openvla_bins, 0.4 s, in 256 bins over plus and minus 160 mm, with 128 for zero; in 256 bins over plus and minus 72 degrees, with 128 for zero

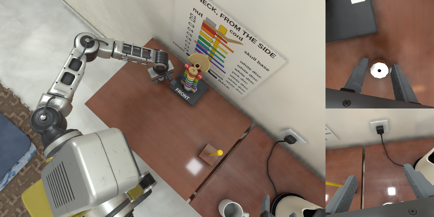R 350 299 711, 39 -38 84, 82 56 -13, 80. L -9 -148 1166, 0 23 97, -91 41 -10, 40. Base. Camera 1117, 0 -23 -97

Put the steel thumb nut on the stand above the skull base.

128 128 128 128 128 128 185 128 128 128 128 128 128 26 128 128 128
